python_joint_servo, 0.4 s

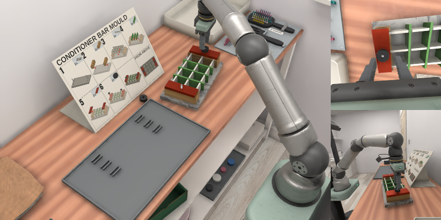R joints 9 44 -36 59 24 84 130, 611 -282 120, 0 0 -100, -20 98 0, 42. Torso joints 367. Camera -25 836 1062, 41 -55 -72, -80 -60 0
arm.servo_j([0.156, 0.771, -0.624, 1.023, 0.423, 1.460, 2.261])
arm.gripper.move(0.042)
torso.move(0.367)

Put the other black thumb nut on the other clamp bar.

arm.servo_j([0.095, 0.716, -0.548, 1.064, 0.355, 1.445, 1.970])
